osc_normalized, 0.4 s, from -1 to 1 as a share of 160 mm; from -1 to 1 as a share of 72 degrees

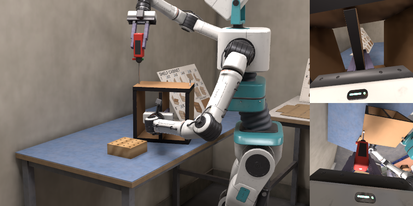R 509 4 429, 0 50 -86, -100 -1 0, 42. L 391 -28 127, 0 -100 0, -100 0 0, 18. Base. Camera -29 2007 605, 22 -95 -21, -97 -22 0

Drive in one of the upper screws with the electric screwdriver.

[0.001, 0.001, -0.007, 0.000, 0.000, 0.000, 0.49, 0.000, 0.000, 0.000, 0.000, 0.000, 0.000, 1.00, 0.000, 0.000, 0.000]
